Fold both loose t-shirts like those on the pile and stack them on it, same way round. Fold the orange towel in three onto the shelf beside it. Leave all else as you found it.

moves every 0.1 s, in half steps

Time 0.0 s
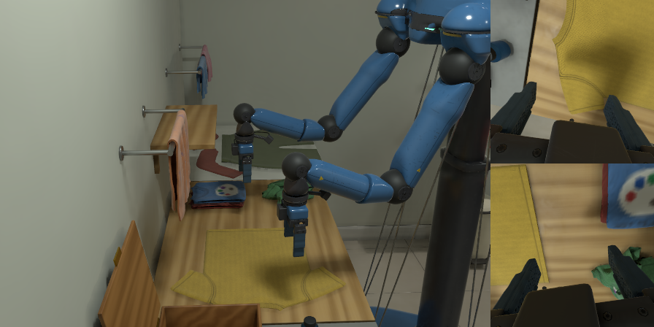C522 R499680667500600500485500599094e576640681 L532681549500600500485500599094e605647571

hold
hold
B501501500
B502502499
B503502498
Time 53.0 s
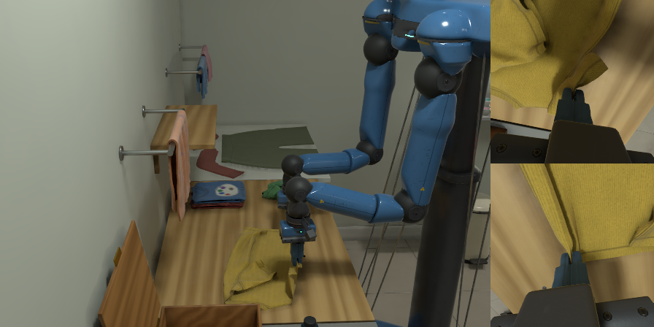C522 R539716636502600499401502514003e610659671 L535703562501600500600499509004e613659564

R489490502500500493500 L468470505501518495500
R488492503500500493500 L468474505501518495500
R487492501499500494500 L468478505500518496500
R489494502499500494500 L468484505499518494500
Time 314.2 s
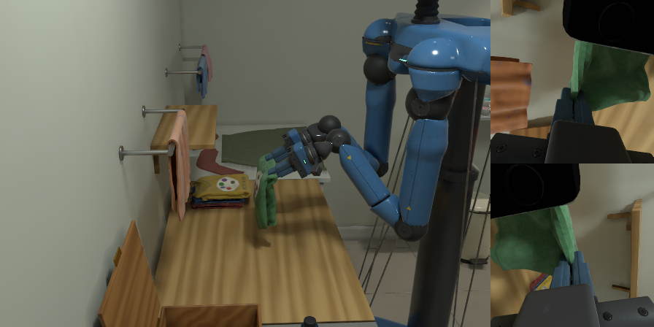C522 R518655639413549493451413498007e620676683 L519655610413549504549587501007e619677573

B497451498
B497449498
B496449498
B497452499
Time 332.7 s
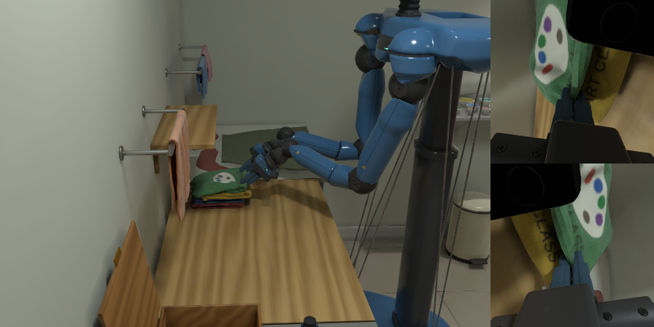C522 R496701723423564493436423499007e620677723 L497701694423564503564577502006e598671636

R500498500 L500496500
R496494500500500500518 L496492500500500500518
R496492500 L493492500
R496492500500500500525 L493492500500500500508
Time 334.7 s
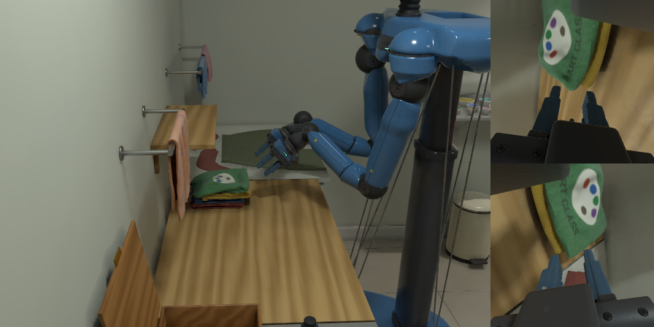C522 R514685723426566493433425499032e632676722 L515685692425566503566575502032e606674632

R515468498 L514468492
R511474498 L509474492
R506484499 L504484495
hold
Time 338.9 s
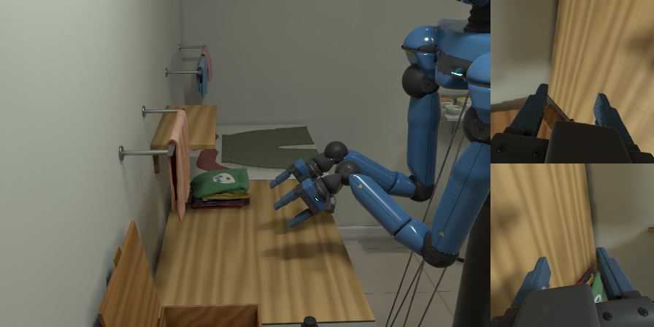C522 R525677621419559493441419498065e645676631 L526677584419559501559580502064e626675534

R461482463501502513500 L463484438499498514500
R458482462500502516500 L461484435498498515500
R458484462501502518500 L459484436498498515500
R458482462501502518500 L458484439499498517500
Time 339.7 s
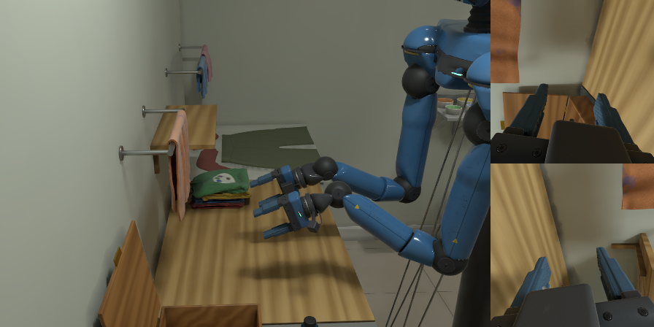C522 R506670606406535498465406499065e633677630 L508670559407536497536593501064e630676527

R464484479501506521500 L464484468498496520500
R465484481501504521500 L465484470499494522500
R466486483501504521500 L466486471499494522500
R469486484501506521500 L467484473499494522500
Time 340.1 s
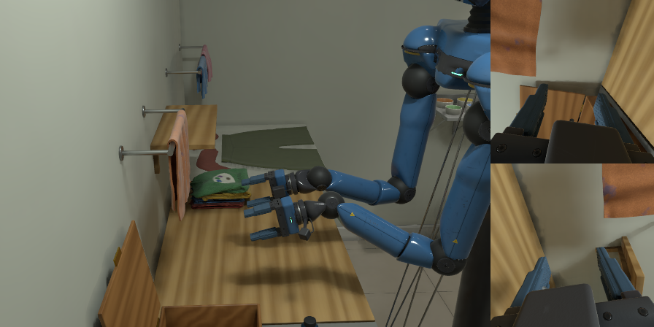C522 R499667603402522502478402500065e628676628 L501667553403523494523597501064e629676527

R471486483499506522500 L468484475499494522500
R470486485499504522500 L469486476499494522500
R472488489501504521500 L473488482499494522500
R474488492501506521500 L473488486498494520500
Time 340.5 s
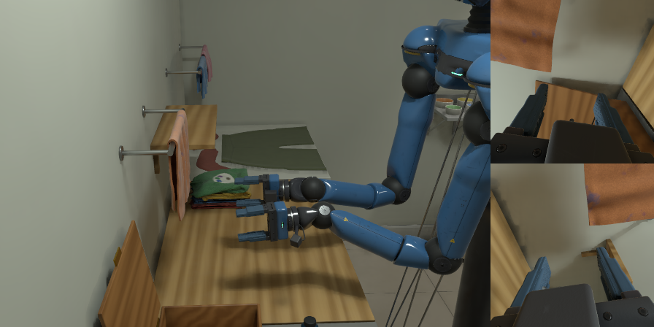C522 R491664599400504506496400500065e623676626 L493664548401505489505600501064e626676527

R474488495500506519500 L472488489498494520500
R472486496500504519500 L473486490498496520500
R473488498501504518500 L474488495500496519500
R476488498501502518500 L475488497500496519500
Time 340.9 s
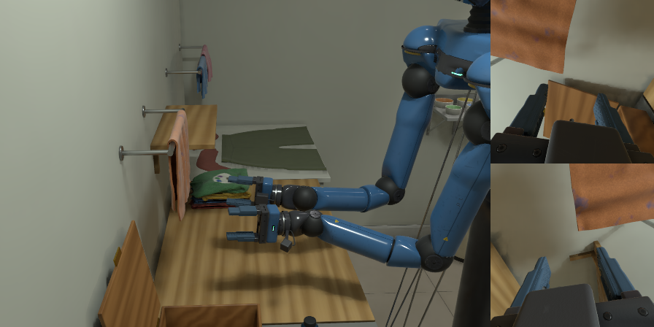C522 R485661598401490510510401500065e618675623 L487661546402490485490599500064e621675529

R477490500499502517500 L476488498499498517500
R477490500498502515500 L477488500500498516500
R478490499499502514500 L478490499501498513500
R479490501499500514500 L480490498501500513500
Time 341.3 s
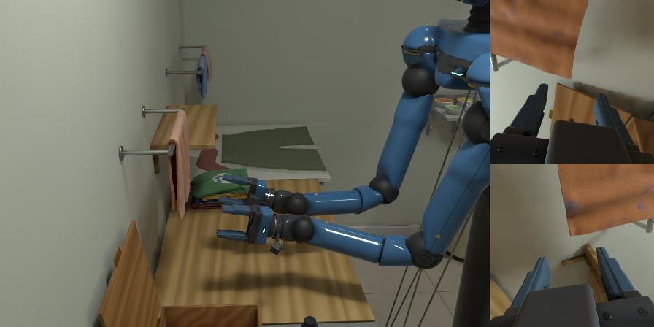C522 R480659598403478511522402500065e612673621 L482659546404479484478598500064e615673530

R482490501500500512500 L481492500500500512500
R486492499499500510500 L484492500500500512500
R487494498499502510500 L487492501499500510500
R488494500500502507500 L489494502500500507500
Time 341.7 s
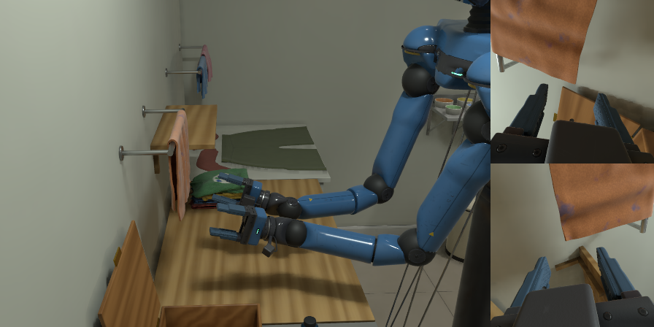C522 R477658598405471512530405501065e608672620 L478658546406471484471596499064e610672531

R493496500500500504500 L496496500500500504500
L499498498
hold
hold
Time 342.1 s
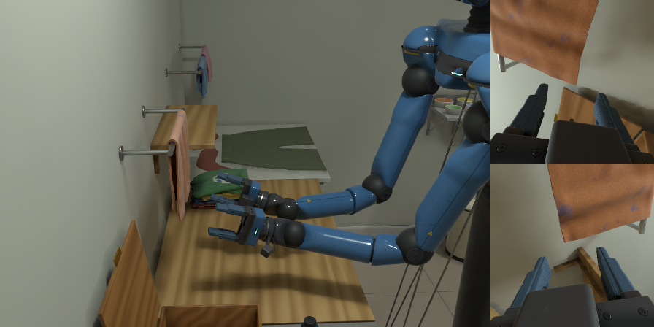C522 R476657598406469511531405501065e606671620 L477657546406470484469595500064e609671532

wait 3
R501500502 L499500503
hold
L501498502
hold
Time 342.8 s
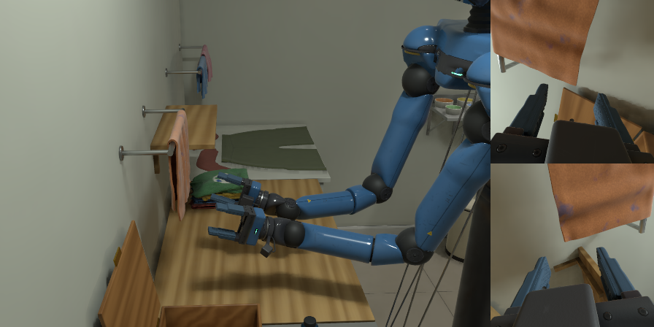C522 R476657598406469511531405500065e606671620 L477657546406470484469595500064e609671532

hold
R493498500499500503491 L492498498499500503492
R485498498500500504500 L485498498500500504500
R476498496499500505500 L476498496500500507500
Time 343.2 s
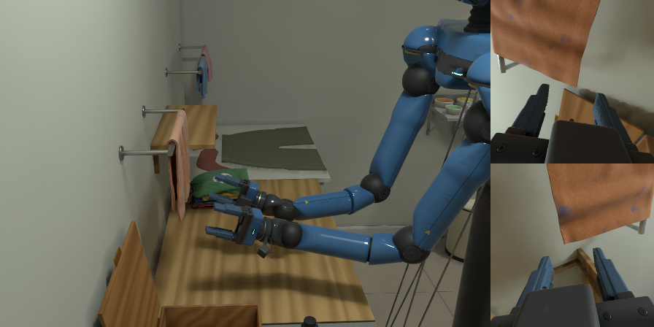C522 R474657598406467511533406500056e604671619 L475657546407467484467594500056e607670532

R472498496500500507500 L472498496500500507500
R467496496501500509500 L467496496500500507500
R465496496499500510500 L466496497499500510500
R463496497499500510500 L463496497499500510500
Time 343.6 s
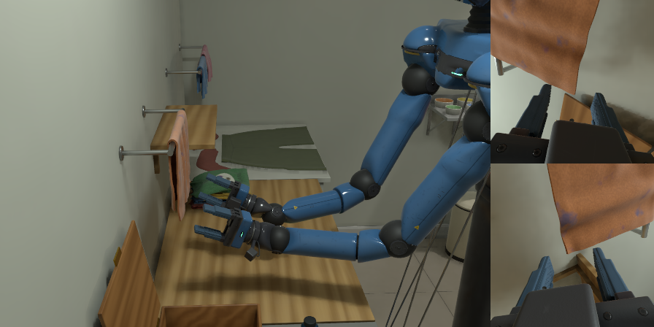C522 R467657597409461512539408501056e596666617 L469656545409461484461592499056e598667534

R462494499501500509500 L461496498501500509500
R464492498501500509500 L464492498501500509500
R464490498500500507500 L467490499501500509500
R469488500500500507500 L468488498500500507500
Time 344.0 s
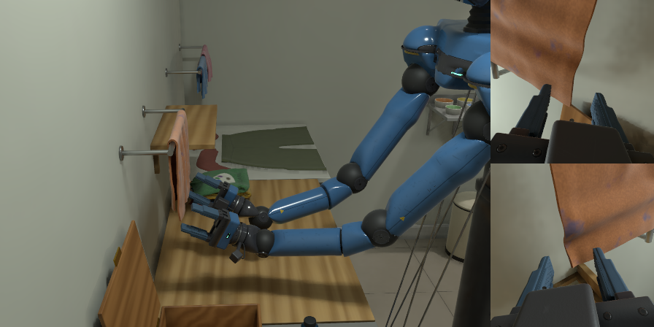C522 R458655597412454512546411501056e584659614 L460655544413454484454589499056e587660535

R472488500500500507500 L471488499499500505500
R477490500 L477490500500500504500
R483490499499500503493 L484490500500500504493
R493492500500500504500 L493492500
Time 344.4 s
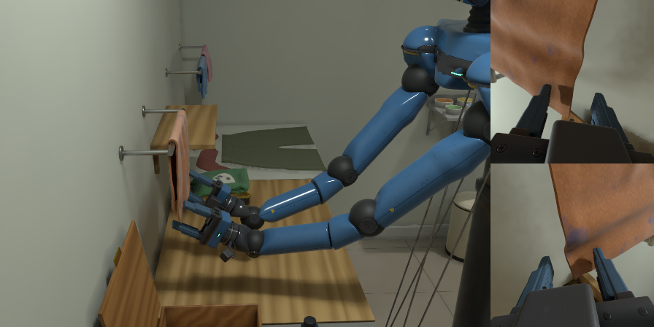C522 R454653597414451512549413501056e576653612 L455653544414451484451587499056e579653537

R500492500500500504485 L500492500499498503485
R504492500 L504490500500498504500
R506492499499500503478 L504490500500500504485
R505492501500500504500 L504492500500502504500
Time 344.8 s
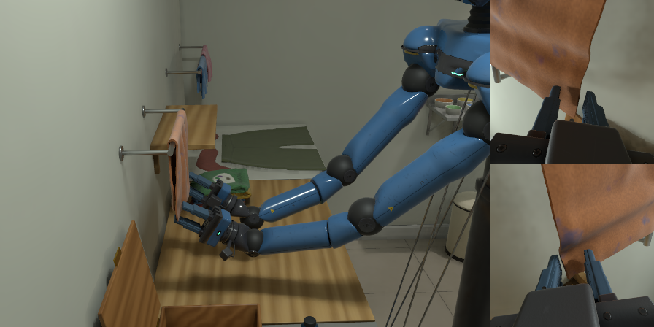C522 R455651597415449512552414501033e576652612 L456651544416449484448586499033e578652537

R504490500500500504491 L504492500500500504491
R504490500500500504500 L504490500500500504500
R504490500499500505490 L505490501500500504490
R505490501499500505500 L507490500499500505491
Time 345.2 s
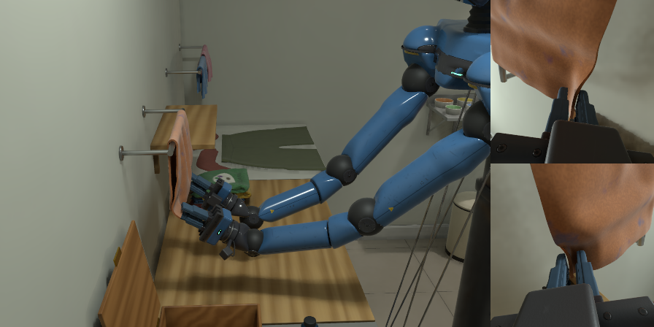C522 R455649597417446512555416501014e575652612 L457649544418446484445584499014e578652537

R507490500500500504494 L507490500499500505494
R507492500500500504500 L506492499500500504500
R505492501500500504495 L504492500500500504485
R504492500500500504500 L504492500
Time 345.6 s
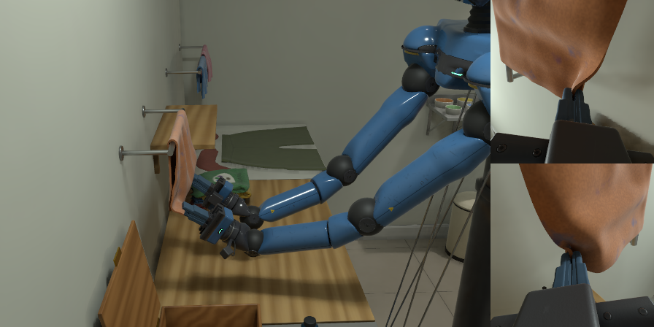C522 R457647597419443512558418501003e576652612 L458647544419443484442582499002e578652537

R503494501500500504500 L503494501499500503500
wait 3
R502500499
hold
hold
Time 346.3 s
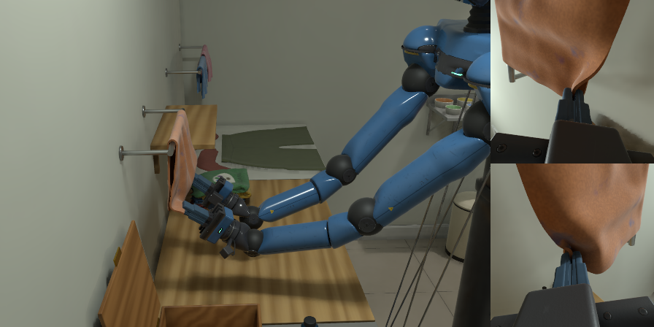C522 R457647597420442512559419501003e575652612 L458647544420442484442581498002e578652537

hold
R505500501499500498500 L507500500501500497500
R513498502500500496500 L513500499500500496500
R519496500500500493500 L519498500501500495500
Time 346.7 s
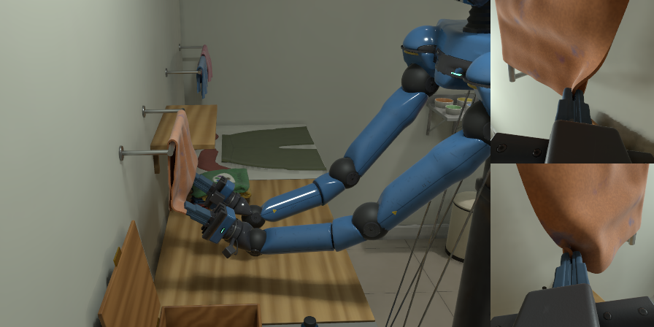C522 R458647597418444512556417501003e578654613 L459647544419444484444583499002e581655536

R521496499500500493500 L519496500500500493500
R521496499500500493500 L522498501499500491500
R522496501500500493500 L522498501499500491500
R524498502501500490500 L523496500501500490500
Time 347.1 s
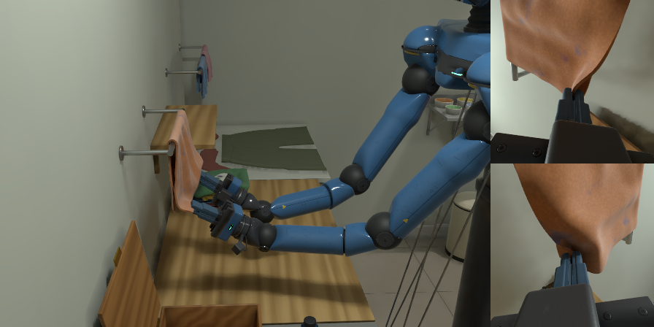C522 R463646597414449512551414501003e587661615 L464647544415450484449586499002e589661535

R526496501500500488500 L526494501500500488500
R528494500500500488500 L529494501500500488500
R529492501502500487500 L529494501500500488500
R531492500501500486500 L529494501501500486500
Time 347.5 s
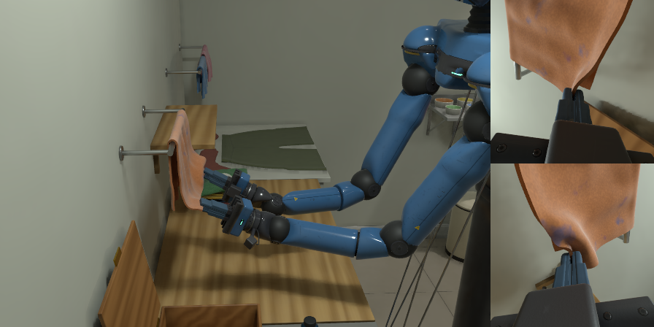C522 R469645597410458511542409501003e596667617 L470646544411458484458591499002e599667533

R531492500501500486500 L531492500501500486500
R532492499501500486500 L532490499501500486500
R533488501501498486500 L533488501500502484500
R534486503501498486500 L533486501500502484500
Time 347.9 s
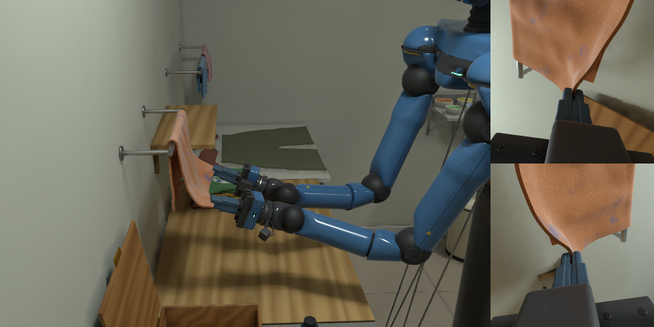C522 R476643597406468510532405501003e605671619 L477643545406469485469595500002e608671532

R534484503500498484500 L535484500500502484500
R535482500501498483500 L535482500500502484500
R535480500501498483500 L535482500500502484500
R536478502501498483500 L535480500499502482500
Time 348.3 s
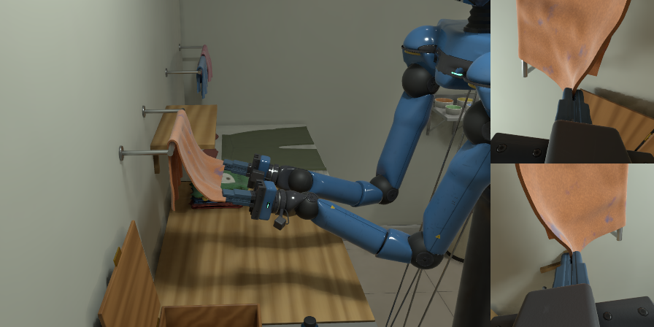C522 R484639598402480509520402501003e612673621 L485639545403480486480598500002e615673530

R536478502501498483500 L535478500500502481500
R536478502501498483500 L536478502500502481500
R536478502501498483500 L536478502500502484500
R535478500501498483500 L535478500500502484500
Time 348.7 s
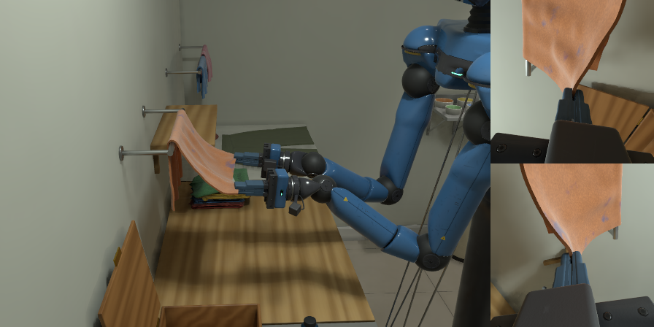C522 R492634598400493507507400500003e616674622 L493634545401493488493600500002e619674529

R535478500501498483500 L535478500499502482500
R533478501501496483500 L535478500500504481500
R534478503500496484500 L535478500501504483500
R534476503500496484500 L533476501501504486500
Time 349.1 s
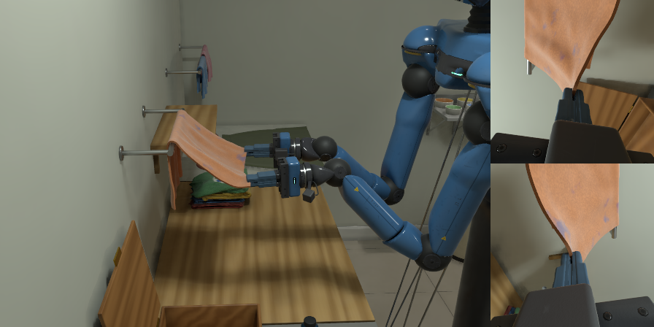C522 R500629598400506504494400500003e617674622 L501629545401506490506600500002e620674529

R533476501500496484500 L533476501501504486500
R532478499500498484500 L533478501502504485500
R531478500501498486500 L532478502502502485500
R529478501499496487500 L528478500501502486500
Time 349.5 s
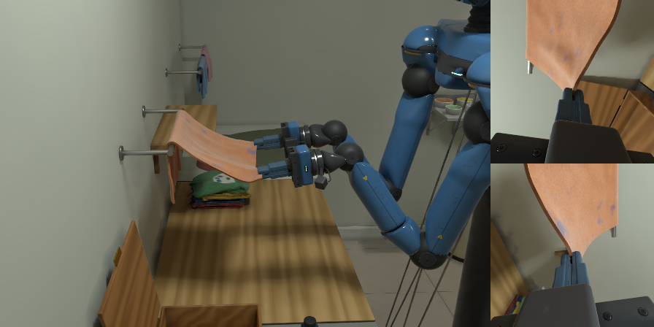C522 R507624598401517501483401499003e614674621 L509624545402517493517599501002e617674530

R529478501499496487500 L528478500499504487500
R527480502499498487500 L528480500500502488500
R524480502500498488500 L525480499502502487500
R522480501500498488500 L523482500502502487500
